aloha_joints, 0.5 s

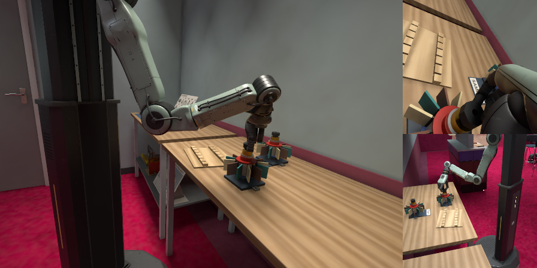R joints -21 15 100 39 -106 -70, 462 285 142, 0 1 -100, -27 96 1, 28, tips 22 25 129, 22 91 131, 8 53 89, -13 48 80. Torso joints 768. Base. Camera 623 -440 372, -45 86 -24, 88 47 6
[-0.369, 0.261, 1.749, 0.688, -1.855, -1.220, 0.24, 0.022, 0.025, 0.129, 0.022, 0.091, 0.131, 0.008, 0.053, 0.089, -0.013, 0.048, 0.080, 0.768, 0.000, 0.000, 0.000]

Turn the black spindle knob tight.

[-0.417, 0.284, 1.714, 0.674, -1.815, -1.191, 0.22, 0.022, 0.025, 0.129, 0.022, 0.086, 0.131, 0.008, 0.053, 0.089, -0.013, 0.049, 0.080, 0.768, 0.000, 0.000, -0.002]
